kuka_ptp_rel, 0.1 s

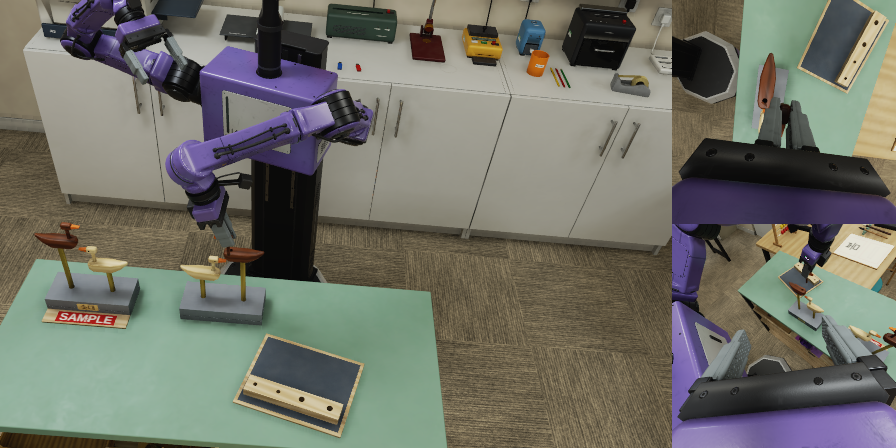R joints 149 78 92 124 116 88 -25, 311 -153 1283, 34 73 -59, 90 -44 -2, 94. L joints 130 8 52 68 87 122 107, 543 114 1058, -10 31 -95, 96 28 -1, 13. Torso joints 695. Base. Camera 1422 572 2015, -72 -18 -67, -32 94 9

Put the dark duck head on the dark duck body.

L: PTP_REL {A1 0.30, A2 0.47, A3 0.56, A4 1.62, A5 0.16, A6 -0.35, A7 1.40}
L: GRIP(0.0)
